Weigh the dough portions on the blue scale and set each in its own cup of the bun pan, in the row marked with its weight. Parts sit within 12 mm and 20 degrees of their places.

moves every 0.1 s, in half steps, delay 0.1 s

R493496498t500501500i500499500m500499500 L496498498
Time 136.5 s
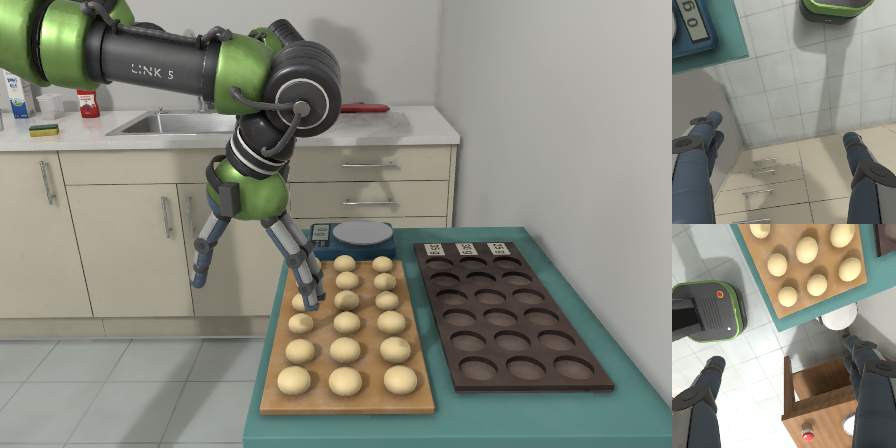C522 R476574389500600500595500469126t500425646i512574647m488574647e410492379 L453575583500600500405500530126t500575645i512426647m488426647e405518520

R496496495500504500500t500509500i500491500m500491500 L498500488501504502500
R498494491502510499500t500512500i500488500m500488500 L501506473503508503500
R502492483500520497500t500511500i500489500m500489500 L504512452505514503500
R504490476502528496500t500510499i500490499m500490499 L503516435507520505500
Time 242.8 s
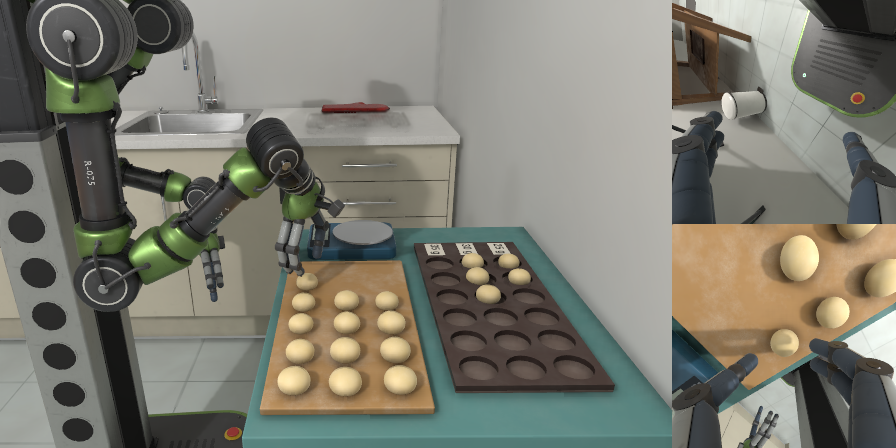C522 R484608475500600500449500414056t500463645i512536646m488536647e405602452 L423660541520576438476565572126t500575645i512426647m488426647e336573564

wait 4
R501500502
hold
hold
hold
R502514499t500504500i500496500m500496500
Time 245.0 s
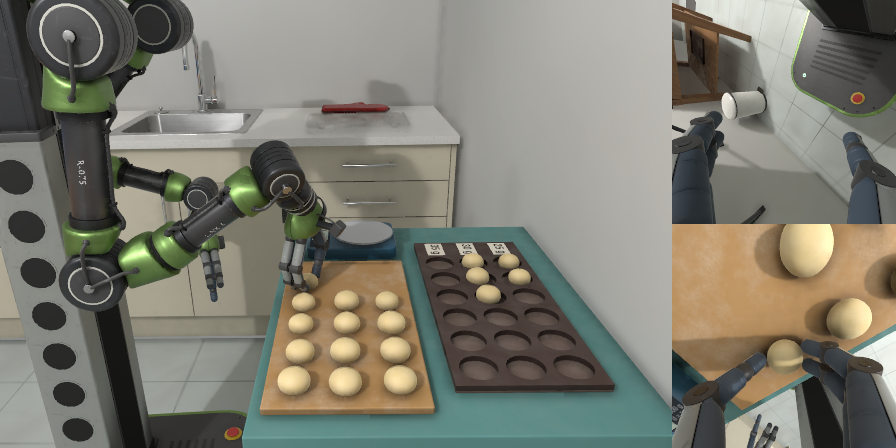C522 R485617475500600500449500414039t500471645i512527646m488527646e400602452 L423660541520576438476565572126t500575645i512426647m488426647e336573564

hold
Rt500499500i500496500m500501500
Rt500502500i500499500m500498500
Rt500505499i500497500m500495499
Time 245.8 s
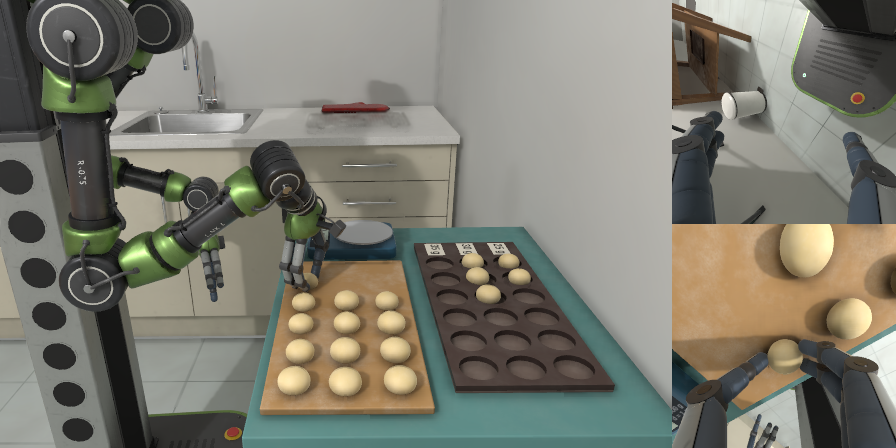C522 R485617475500600500449500414031t500475645i512524646m488524646e400602452 L423660541520576438476565572126t500575645i512426647m488426647e336573564

R502472506m500494499
R511450519t500506499i500495499
R521436537t500507498
R536442569i500494498m500494498
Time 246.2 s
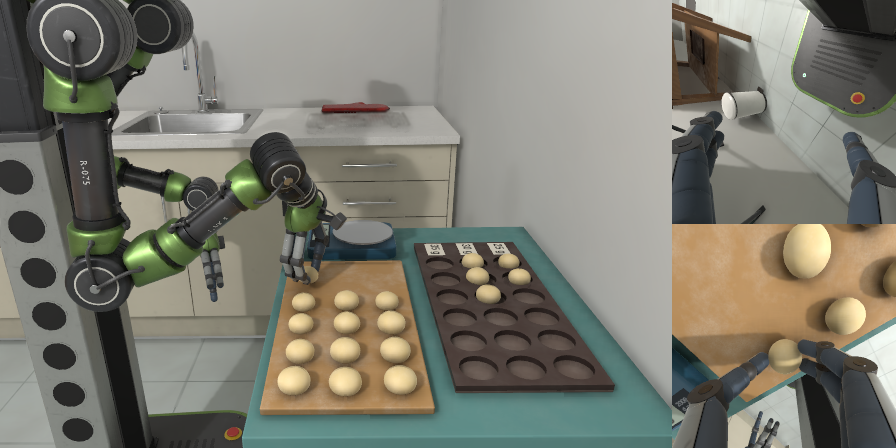C522 R486611477500600500449500414030t500476645i512523646m488523647e407602452 L423660541520576438476565572126t500575645i512426647m488426647e336573564

R548460592
R557480609m500493498
R561492613
R561498613500500500500t500507498i500494499
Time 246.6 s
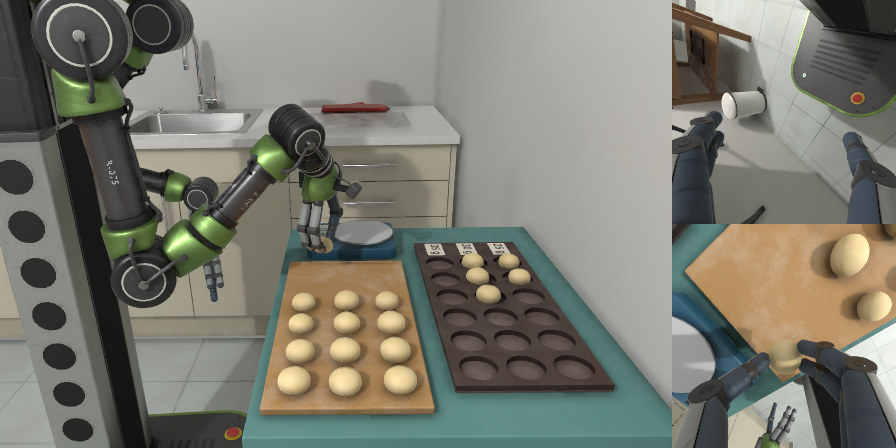C522 R495604494500600500449500414028t500477645i512522646m488522646e424601458 L423660541520576438476565572126t500575645i512426647m488426647e336573564

R559500612
R558502610
R556506604502502499500t500507498
R549516590
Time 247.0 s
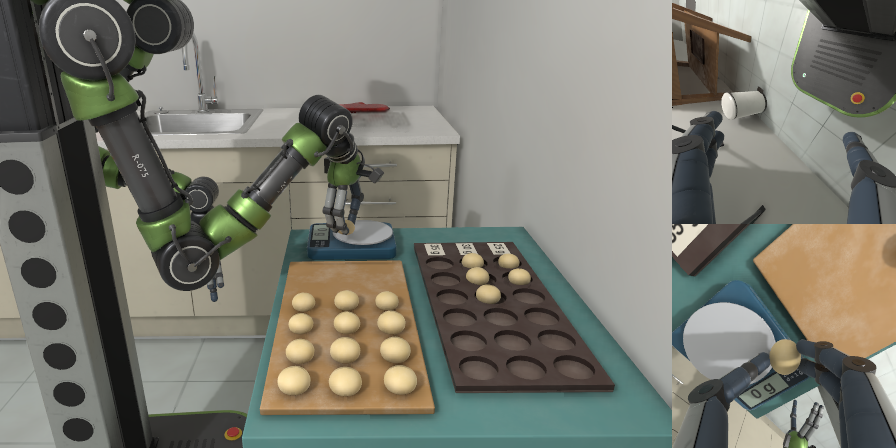C522 R506605514499600499449499414027t500477645i512522646m488522646e437598467 L423660541520576438476565572126t500575645i512426647m488426647e336573564

R536526569
R522530542
R510526518
R504516505
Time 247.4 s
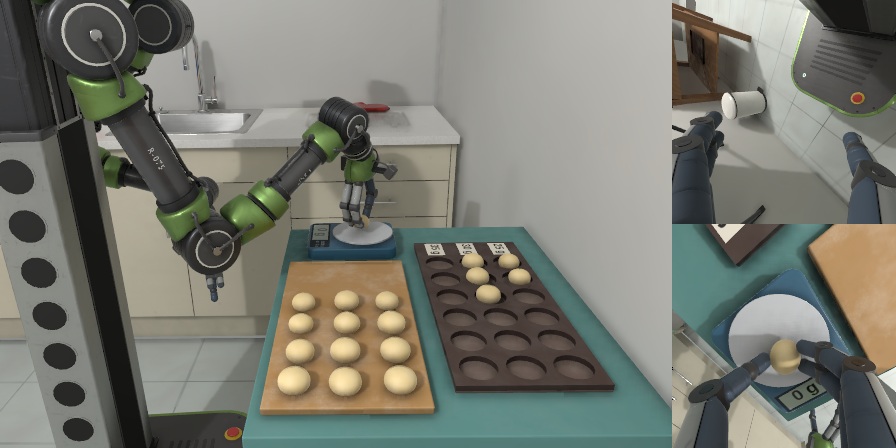C522 R512609526499600499448499414027t500478644i512522646m488522646e440596471 L423660542520576438476565572126t500575645i512426647m488426647e336573564

hold
hold
Ri500494498m500494499
hold
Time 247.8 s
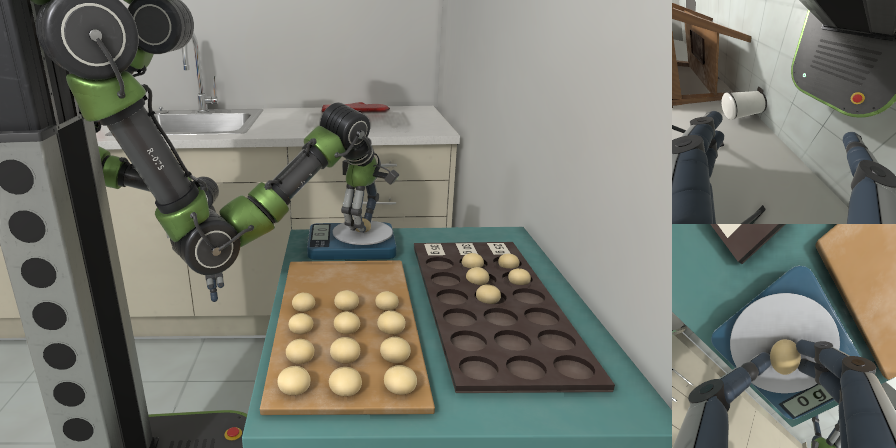C522 R512611527500600500448500414026t500478644i512521646m488522646e440596471 L423660541520576438476565572126t500575645i512426647m488426647e336573564

hold
hold
R497498497
hold
hold
